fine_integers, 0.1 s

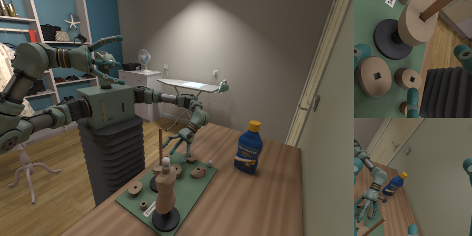R 414 -125 584, 43 90 -7, 89 -41 19, 142, tips 0 -82 147, 71 41 147, -71 41 147. L 510 68 135, -17 -74 -65, -32 -58 74, 102, tips 0 69 147, 62 -36 147, -31 -18 147. Base. Camera 990 -461 647, -60 69 -40, 75 66 3
41395,-12545,58410,-15322,-11888,-16097,14210,0,-8187,14666,7071,4080,14674,-7070,4080,14674,51014,6804,13464,22341,-4640,-154,10157,0,6930,14654,6166,-3566,14675,-3096,-1805,14657,0,0,0

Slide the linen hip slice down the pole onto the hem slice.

41340,-18851,60182,-14174,-12637,-15316,14210,0,-8180,14669,7068,4079,14675,-7068,4079,14675,50825,7374,10797,22332,-6236,-976,10169,0,6948,14650,6097,-3496,14611,-3149,-1844,14639,2,6,0
